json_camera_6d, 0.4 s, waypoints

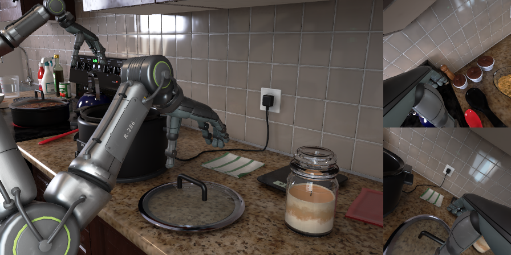R 0 54 798, 6 89 44, 72 -34 60, 114, tips 18 -12 147, 25 123 149, 5 124 149, -15 124 145, -33 122 123. L -431 -277 1404, 0 97 26, -74 17 -66, 114, tips 18 13 147, 25 -124 148, 5 -124 149, -15 -125 145, -33 -123 122. Camera 403, 0 -97 -26
{"right": {"position": [0.000, 0.054, 0.798], "rotation": [-0.689, -0.286, 0.666, 0.723, -0.344, 0.600], "gripper": 0.114, "thumb": [0.018, -0.012, 0.147], "index": [0.025, 0.123, 0.149], "middle": [0.005, 0.124, 0.149], "ring": [-0.015, 0.124, 0.145], "little": [-0.033, 0.122, 0.123]}, "left": {"position": [-0.431, -0.277, 1.404], "rotation": [0.678, 0.190, -0.710, -0.735, 0.173, -0.656], "gripper": 0.114, "thumb": [0.018, 0.013, 0.147], "index": [0.025, -0.124, 0.148], "middle": [0.005, -0.124, 0.149], "ring": [-0.015, -0.125, 0.145], "little": [-0.033, -0.123, 0.122]}}

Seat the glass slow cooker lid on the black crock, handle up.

{"right": {"position": [0.000, 0.083, 0.806], "rotation": [-0.689, -0.285, 0.667, 0.723, -0.341, 0.601], "gripper": 0.101, "thumb": [0.018, -0.004, 0.148], "index": [0.025, 0.114, 0.149], "middle": [0.005, 0.115, 0.149], "ring": [-0.015, 0.116, 0.145], "little": [-0.033, 0.119, 0.125]}, "left": {"position": [-0.431, -0.277, 1.404], "rotation": [0.678, 0.191, -0.710, -0.735, 0.174, -0.655], "gripper": 0.114, "thumb": [0.018, 0.013, 0.147], "index": [0.025, -0.124, 0.148], "middle": [0.005, -0.124, 0.149], "ring": [-0.015, -0.125, 0.145], "little": [-0.033, -0.123, 0.122]}}
